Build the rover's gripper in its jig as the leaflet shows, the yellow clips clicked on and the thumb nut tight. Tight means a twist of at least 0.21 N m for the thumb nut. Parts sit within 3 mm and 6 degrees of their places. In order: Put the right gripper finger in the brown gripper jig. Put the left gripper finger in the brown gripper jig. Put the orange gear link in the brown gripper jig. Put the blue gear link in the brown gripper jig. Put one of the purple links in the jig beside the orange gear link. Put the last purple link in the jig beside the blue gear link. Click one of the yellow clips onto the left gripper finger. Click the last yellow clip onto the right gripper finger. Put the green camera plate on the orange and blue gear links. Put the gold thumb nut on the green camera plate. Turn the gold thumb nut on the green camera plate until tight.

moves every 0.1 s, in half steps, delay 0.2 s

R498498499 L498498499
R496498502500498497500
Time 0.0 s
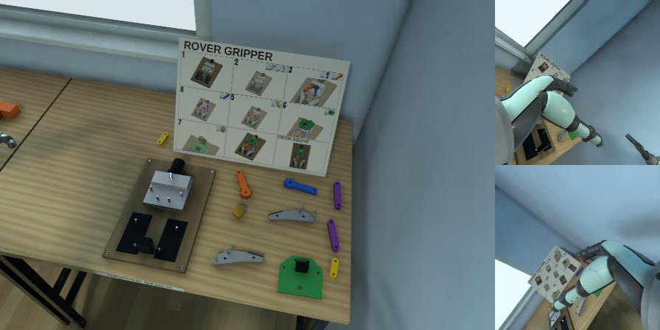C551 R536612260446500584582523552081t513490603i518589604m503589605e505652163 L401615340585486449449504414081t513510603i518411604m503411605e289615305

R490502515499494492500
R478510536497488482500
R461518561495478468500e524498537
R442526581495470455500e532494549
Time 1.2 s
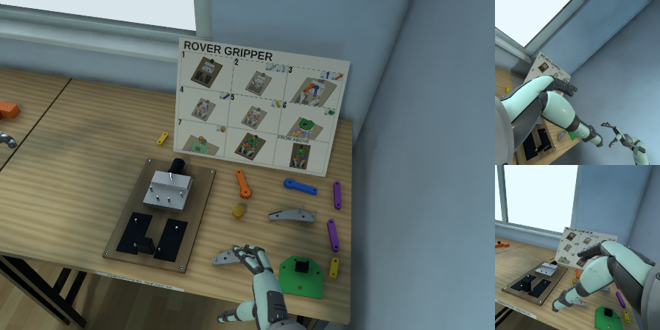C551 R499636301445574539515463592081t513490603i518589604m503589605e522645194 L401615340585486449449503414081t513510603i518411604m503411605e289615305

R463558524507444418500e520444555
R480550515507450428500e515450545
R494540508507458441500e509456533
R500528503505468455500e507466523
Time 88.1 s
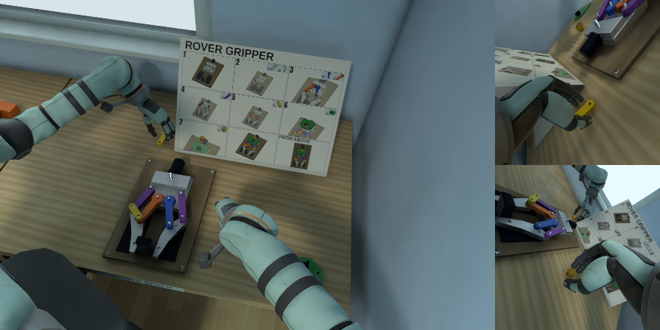C551 R498668342504599510466492594021t513523604i517556605m503556605e537610252 L448690425500600498406501535028t513481604i518440605m504440605e375655387

hold
hold
Lt500494500i500506500m500506500
Lt500489500i500511500m500511500
Lt500495499i500503499m500502499
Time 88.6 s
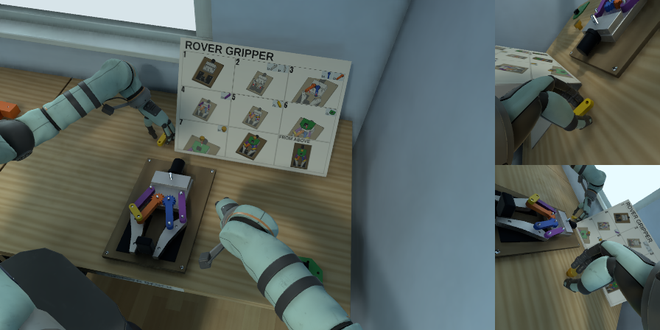C551 R498668342504599510466492594021t513523604i517556605m503556605e537610252 L448692425500600499406501535028t513481604i518440605m504440605e375655386

Lt501489497i500507498m500504498
Lt502484495i499510497m500505498
Li499511497
Lt501487496
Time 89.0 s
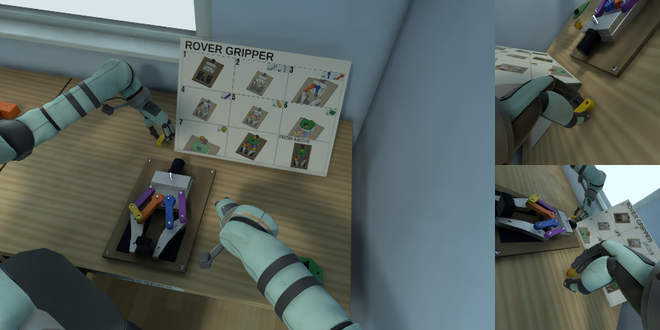C551 R498668342504599510466492594021t513523604i517556605m503556605e537610252 L448692425500600499406501535012t513472603i518448605m504447604e375655386

Lm500505498
L499484498
L499464498
L500442487505504496500
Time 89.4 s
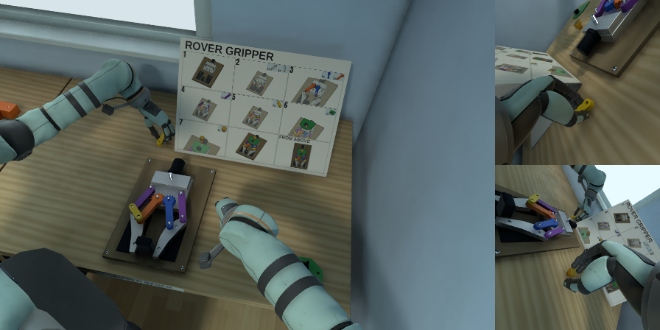C551 R498668342504599510466492594021t513523604i517556605m503556605e537610252 L448692425500600499406501535010t513471604i517448605m503448605e375655386

L504426468511510491500e486500502
L511426441521518482500e478520487
L519440411532524473500
L522460390531528471500
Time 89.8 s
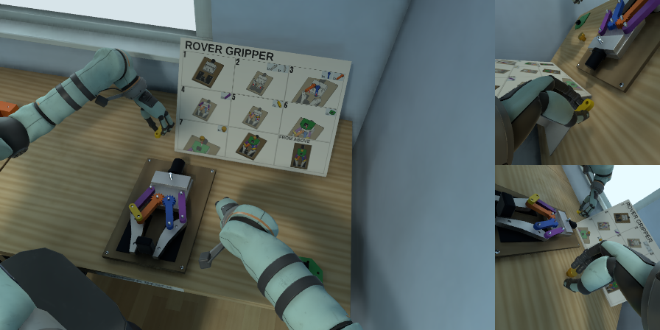C551 R498668342504599510466492594021t513523604i517556605m503556605e537610252 L449679421505600505408503540010t513471604i517449605m503448605e372654387

L527474383522530479500
L530482380509532489500e514526473
L531488382500532497500e527516482
L533492384494532508500e540498498
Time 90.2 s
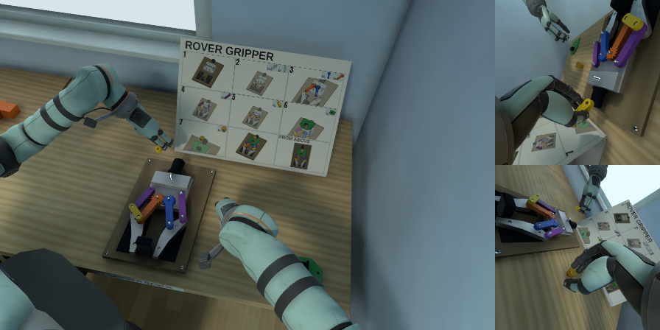C551 R498668342505599510466492594021t513523604i517556605m503556605e537610252 L455671397525594522420508559010t513471604i517449605m503448605e367663380

L534494385486532520500
L535498389482530531500
L533502396483526535500
L527512411485520531500e571474500
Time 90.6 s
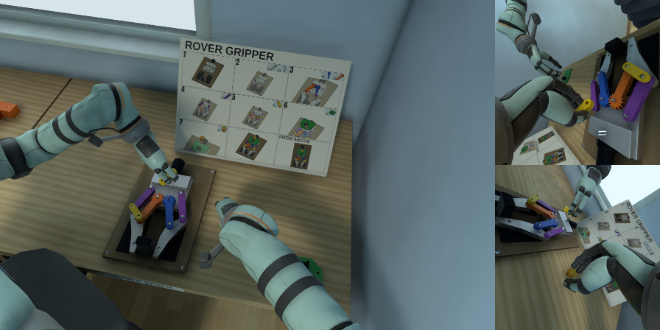C551 R498668342505599510466492594021t513523604i517556605m503556605e537610252 L462670372520597510435505576010t513471604i517449605m503448605e375663380

L520524434491516521500e552496485
L511530460495510510500e527510480
L501530483
L496522495500502500500
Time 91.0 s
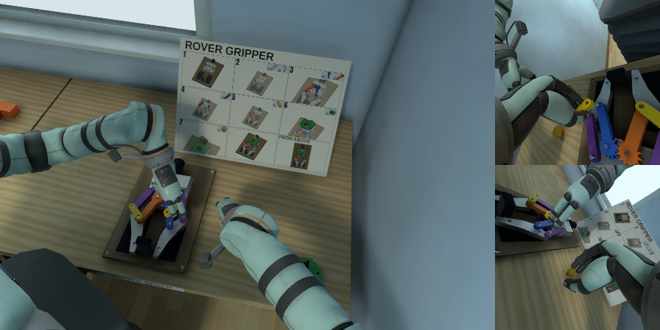C551 R499669342504599510466492594021t513523604i517556605m503556605e537610252 L468674355501600501446499584010t513471604i517449605m503448605e390657380

Lt500487495
hold
hold
L498498501497502497500
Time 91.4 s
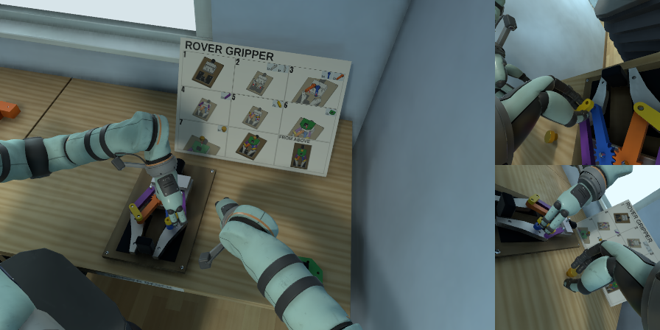C551 R498668342504599510466492594021t513523604i517556605m503556605e537610252 L467678354500600501447499585010t513471604i517449605m503448605e390660378

L498500504496506493500
L498502504
L498504501
L497506500
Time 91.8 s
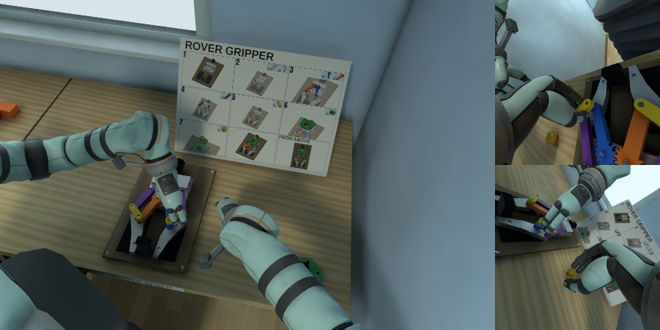C551 R499668342504599510466492594021t513523604i517556605m503556605e537610252 L468679354503600499450503586010t512471604i517449605m503448605e390660377

L496506498
L497508500
L497510500
L497506500
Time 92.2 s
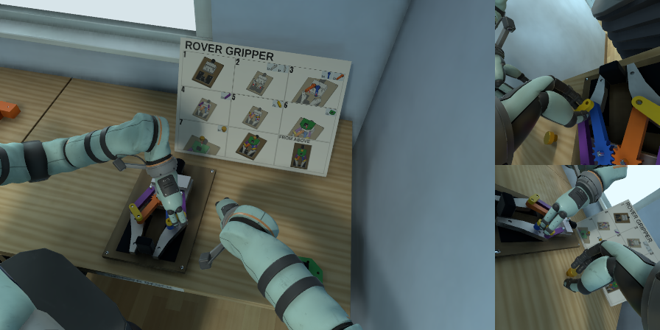C551 R498668342504599510466492594021t513523604i517556605m503556605e537610252 L468680354503600499450503586010t512471604i517449605m503448605e389661377

hold
hold
R507498496500484497500t500494500i501505500m500505500 L499498498t500493498i500505498m500502499
R518502490499466493500 Lt501500500i500501500m500501500
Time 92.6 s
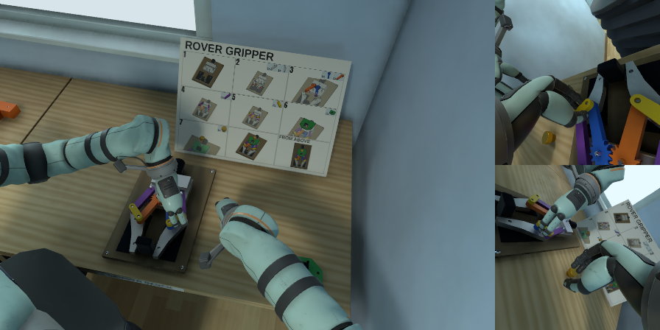C551 R498668342504599510466492594021t513523604i517556605m503556605e537610252 L468681354503600499450503586010t512471604i517449605m503448605e389662376

R527504488501450489500 L497496500t500501500i500499500m500499500
R531504487501438486500t500498500i500502500 L497492500t500501500i500498500m500498500
R531502487501434483500 L497474500t500502500i500498500m500497500
R531502487500430482500 L496456501500498500500t500502500i500497500m500497500
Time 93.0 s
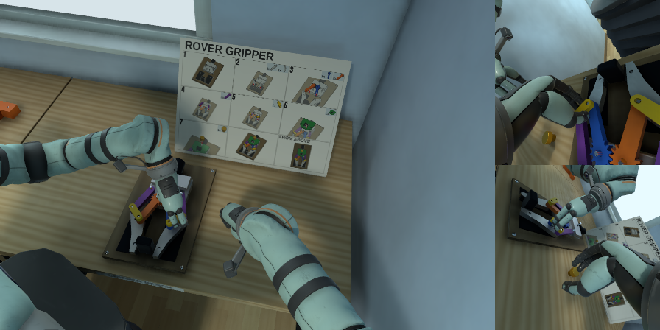C551 R503670340507599512440495580031t513517604i518561605m503561605e537607251 L468681354503600499450502586013t513473604i517448605m503448605e389662376

R528502487500428482500 L482448510500490497500t500503500i500497500m500497500e487486519
R527504488497430481500 L461450522501478492500t500503500i500497500e459498516
R527504488493430480500 L436462536504464481500t500503500m500498500e416522506
R527502488493430480500 L417478547508452475500e383542486
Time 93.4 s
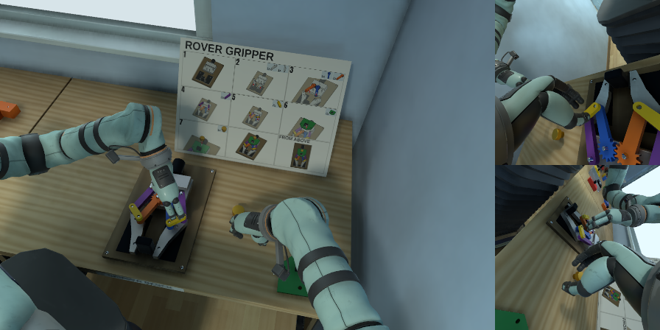C551 R511671337512598518408505539032t513517604i518562605m503561605e537609252 L465672356505600500445503583019t512476604i517444605m503444605e388659380

R527502488490430479500 L409488553503444485500e382532481
R527504488488432479500 L413492555497442500500i501499500e396510488
R529504488488432479500 L419498556489444517500e417482510
R531504487485432479500 L423500554480446530500t500501500e427462525
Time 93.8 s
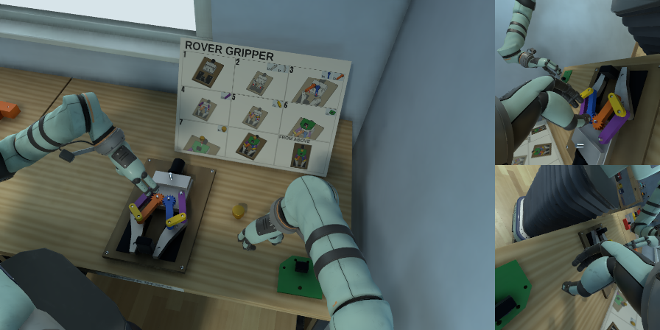C551 R517672335516597521403519486032t513517604i518562605m503561605e537610260 L448668367516598507418510557022t512478604i517443605m503443605e365665378

R531504487485432479500 L420500554484446521500e422468510
R531504487485432479500 L419498553494448508500e413484484
R531504487483432477500 L427498543498456501500e424492475
R532502486483432477500 L439498536501464502500e440494475
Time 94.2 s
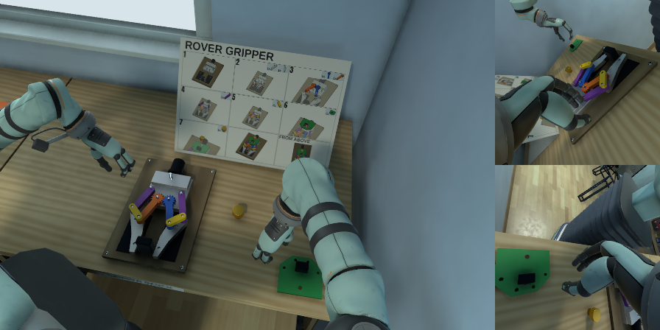C551 R524674332518596520426527438032t513517604i518562605m503561605e537609269 L431668379500600499402501518023t512478604i518442605m503443605e347660380

R532504486485436479500 L455500527501476502500
R532504489486444480500 L469500519501484502500
R526504491491456484500 L484498509
R519502492495470488500
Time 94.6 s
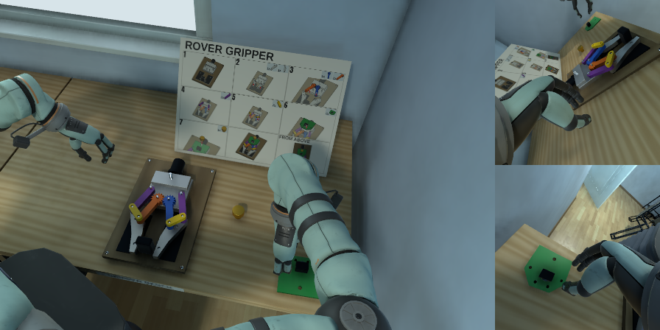C551 R532675329522596519469526408032t513517604i518562605m503561605e536609274 L418668387500600499400500494024t512479604i518442605m503443605e333658375

R510500494496484493500 L499498498
L499498498
hold
hold
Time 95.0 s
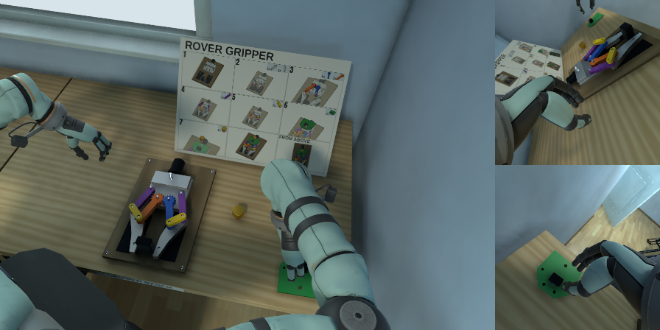C551 R535676328525595520489523403032t513517604i518562605m503561605e535610274 L417668387500600500400500492024t512479604i518442605m503443605e331657374

R507508505488504495500
R515522511475508489500
R516526516470508486500
R514526514471506488500
